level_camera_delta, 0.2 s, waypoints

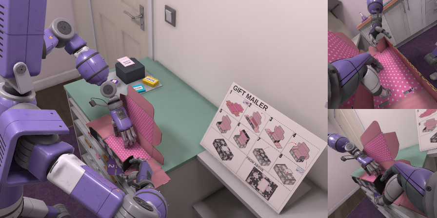R -132 980 829, -72 46 52, 54 -11 84, 52, tips 15 13 125, 21 78 125, 3 82 125, -12 82 122. L -175 1001 1008, -3 100 -2, -62 0 79, 64, tips 15 -10 124, 21 -91 126, 4 -87 124, -13 -92 121. Base. Camera 1817, 0 64 77, 100 -1 0

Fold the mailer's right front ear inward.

R499501504499501500503t500500500i500509500m501499500r500500500 L496514502499500501508t500506500i500500500m499496501r500501500 B500500500
